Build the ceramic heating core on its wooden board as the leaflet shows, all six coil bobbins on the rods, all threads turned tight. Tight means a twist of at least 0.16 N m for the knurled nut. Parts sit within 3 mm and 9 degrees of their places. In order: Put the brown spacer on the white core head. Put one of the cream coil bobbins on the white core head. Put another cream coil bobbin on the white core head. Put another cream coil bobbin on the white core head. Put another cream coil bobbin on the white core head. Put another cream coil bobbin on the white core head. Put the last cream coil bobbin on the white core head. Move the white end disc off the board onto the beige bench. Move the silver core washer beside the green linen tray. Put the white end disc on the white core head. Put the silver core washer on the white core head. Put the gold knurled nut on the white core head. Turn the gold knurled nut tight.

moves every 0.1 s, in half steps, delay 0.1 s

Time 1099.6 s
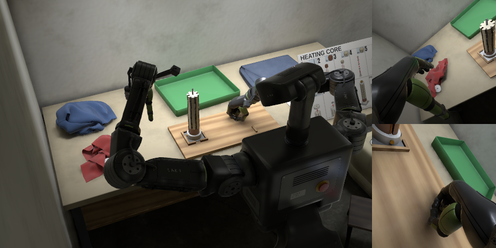C538 R542791624500600500417500555000t517540607i519552608m506543574r490540566l478539560e636729595 L456713544500600500537500407096t515512623i521394624m504394625r487393622l472396602e451694452

R503496500t501501498m500500498r500500498l501500498
R503486500t500498499i500502499
R503472500t499490500i498512500m500500501r500499500l501500500
R501464498t499486501i498517500r500500501l500500501
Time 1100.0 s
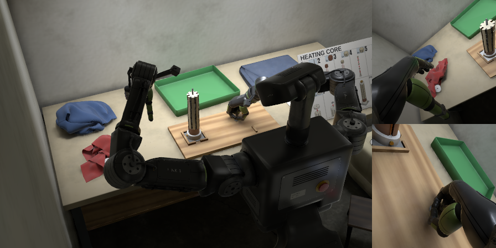C538 R542788624500600500417500555000t518537606i519555607m506543572r490540565l479539558e636728595 L456713544500600500537500407096t515512623i521394624m504394625r487393622l472396602e451694452

R501462498t500488500i498516500
R504464498t500492501r500500501
R503468500t500496500
R503480500
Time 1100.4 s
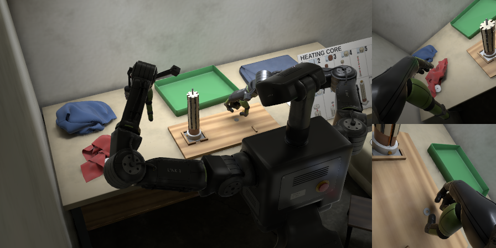C538 R542781624500600500417500555017t517525607i517570607m506543574r490540566l479539559e637724595 L456713543500600500537500407096t515512623i521394624m504394625r487393622l472396602e451694452

hold
hold
hold
R501516498
R501532498
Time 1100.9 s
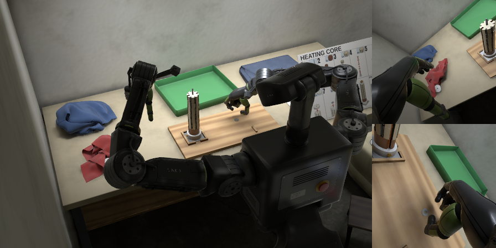C538 R542780624500600500417500555018t517524607i517570607m506543574r490540566l479539559e637724595 L456713544500600500537500407096t515512623i521394624m504394625r487393622l472396602e451694452

R501540498
R501536498e496514502
R503530500e498510503
R503518500e497506500
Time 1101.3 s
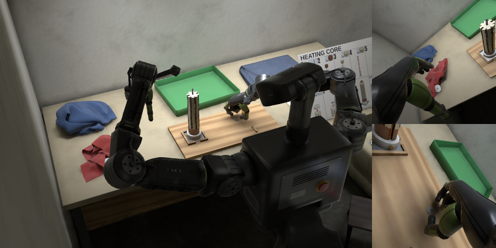C538 R542789624500600500417500555018t517524607i517570607m506543574r490540566l479539559e636728595 L456713544500600500537500407096t515512623i521394624m504394625r487393622l472396602e451694451

R502510497
hold
hold
hold
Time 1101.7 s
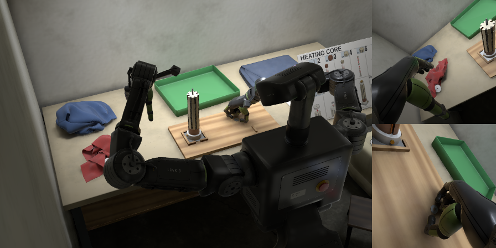C538 R542791624500600500417500555018t517524607i517570607m506543574r490540566l479539559e636729595 L456713544500600500537500407096t515512623i521394624m504394625r487393622l472396602e451694452

Rt500505500i500495500
hold
hold
Ri500495500
hold
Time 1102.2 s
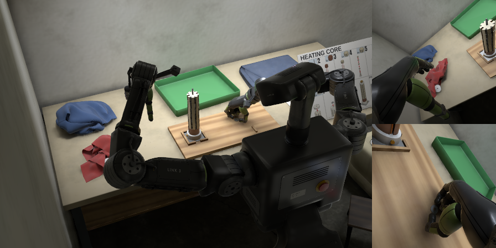C538 R542791624500600500417500555011t517528607i517566608m506543574r490540566l479539559e636729595 L456713544500600500537500407096t515512623i521394624m504394625r487393622l472396602e451694452

Rt500497500i501495500
Rt500496500i501495500
Ri501495500
Ri500495500
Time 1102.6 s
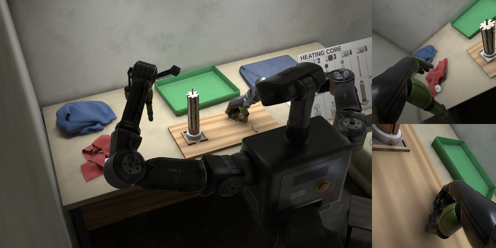C538 R542791624500600500417500555011t517526607i519559608m506543574r490540566l479539559e636729595 L456713544500600500537500407096t515512623i521394624m504394625r487393622l472396602e451694452

Ri500495500
Ri500495500
Ri501495500
Rt500502499i500499499
